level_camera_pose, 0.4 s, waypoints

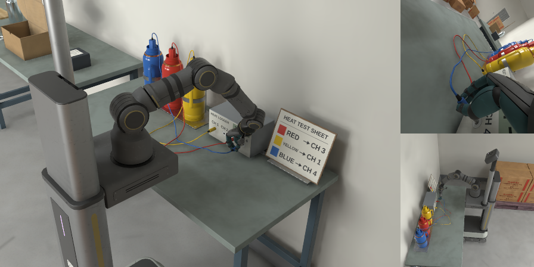R 146 1029 1529, 10 99 10, -70 0 71, 9, tips 13 29 104, 17 51 105, 4 50 105. Base. Camera 1083, 0 53 85, 100 -1 0
R536757632510599510430500571009t500500500i500500500m500500500 B500500500

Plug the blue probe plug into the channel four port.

R538757633511599510430500571000t501523490i499484494m500492496
